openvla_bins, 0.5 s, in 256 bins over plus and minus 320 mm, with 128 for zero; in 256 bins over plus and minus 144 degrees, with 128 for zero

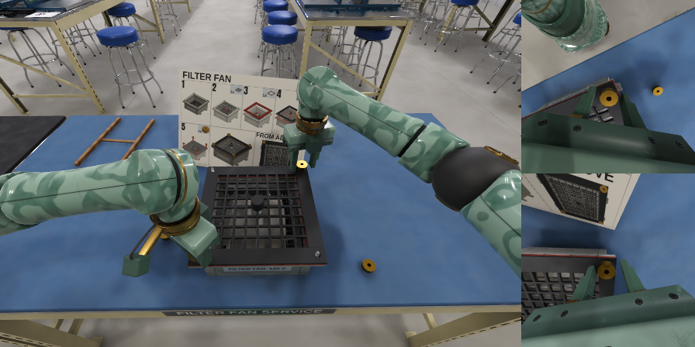R 111 -24 606, 0 69 72, 96 -19 19, 44. L -125 152 439, 0 69 72, -80 -43 41, 44. Base. Head 0 46. Camera 551, 0 -69 -72

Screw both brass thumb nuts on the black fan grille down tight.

128 128 128 128 89 87 102 128 128 128 128 88 87 102 128 128 128 128 128
